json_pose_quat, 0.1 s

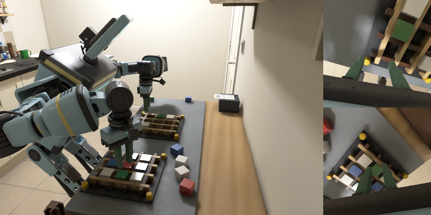R 461 -448 992, 1 0 -100, -55 -83 0, 24. L 378 86 940, 1 -1 -100, 12 -99 1, 55. Base. Camera 691 -970 1406, -20 90 -39, 98 22 0
{"right": {"position": [0.461, -0.448, 0.992], "rotation": [0.000, -0.957, 0.289, -0.004], "gripper": 0.024}, "left": {"position": [0.378, 0.086, 0.940], "rotation": [0.003, 0.998, 0.059, 0.006], "gripper": 0.055}, "base": [0.000, 0.000, 0.000]}

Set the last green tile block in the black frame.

{"left": {"position": [0.368, 0.148, 0.940], "rotation": [-0.001, 0.997, 0.080, 0.002]}}
